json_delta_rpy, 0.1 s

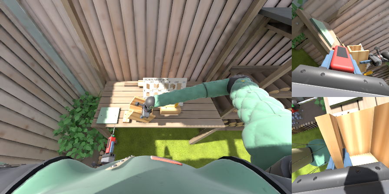R 515 36 892, -2 35 -94, 100 0 -2, 16. L 308 268 838, 100 1 1, 0 -71 71, 42. Base. Head 0 52. Camera 136 3 1645, 61 0 -79, 0 -100 0

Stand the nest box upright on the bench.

{"right": {"position": {"x": -0.1, "y": -0.6, "z": 1.9}, "rotation": {"roll": 4.6, "pitch": -0.2, "yaw": 0.0}, "grip": 0.00}, "left": {"grip": 0.29}}
